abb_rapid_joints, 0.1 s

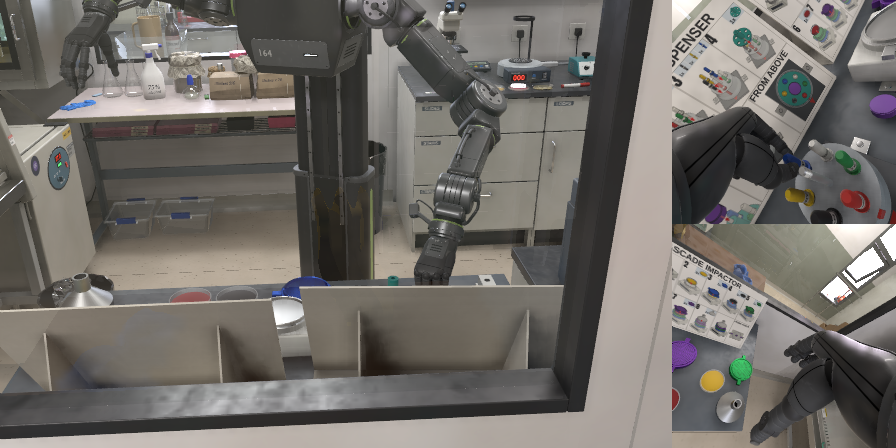R joints 120 55 -109 115 75 -69 64, 531 -202 464, 0 0 -100, 100 0 0, 81, tips 13 -10 103, 18 89 104, 3 90 105, -11 90 102, -24 88 86. L joints 4 50 -14 79 57 -39 -8, 489 437 85, 0 -1 -100, -100 10 0, 2, tips 13 -28 104, 13 -48 105, 5 -38 53, -8 -35 47, -18 -35 43. Torso joints 891. Base. Camera 1489 696 718, -83 -36 -42, -39 92 -3
T_ROB_R: MoveAbsJ [120.0,54.5,-109.3,114.6,75.1,-69.3,63.6], vmax, fine, tool0;
T_ROB_R: g_MoveTo 80.6;
T_ROB_R: Set_thumb [12.5,-10.4,103.3];
T_ROB_R: Set_index [17.8,89.0,104.3];
T_ROB_R: Set_middle [3.3,89.6,105.3];
T_ROB_R: Set_ring [-10.6,89.9,102.2];
T_ROB_R: Set_little [-23.7,87.8,85.8];
T_ROB_L: MoveAbsJ [4.0,49.7,-13.9,78.9,56.6,-39.1,-8.1], vmax, fine, tool0;
T_ROB_L: g_MoveTo 2.0;
T_ROB_L: Set_thumb [12.8,-28.1,104.0];
T_ROB_L: Set_index [13.4,-47.6,105.4];
T_ROB_L: Set_middle [5.4,-37.8,53.1];
T_ROB_L: Set_ring [-8.0,-35.2,47.3];
T_ROB_L: Set_little [-18.3,-35.2,42.7];
Set_torso [890.6];
Set_base [0.0,0.0,0.0];

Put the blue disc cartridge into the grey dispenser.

T_ROB_L: MoveAbsJ [4.5,48.6,-14.5,76.9,56.8,-38.0,-9.5], vmax, fine, tool0;
T_ROB_L: g_MoveTo 0.0;
T_ROB_L: Set_thumb [13.5,-38.8,100.3];
T_ROB_L: Set_index [15.5,-36.2,101.1];
T_ROB_L: Set_middle [5.3,-37.8,53.0];
T_ROB_L: Set_ring [-8.1,-34.9,47.7];
T_ROB_L: Set_little [-17.9,-34.7,43.0];
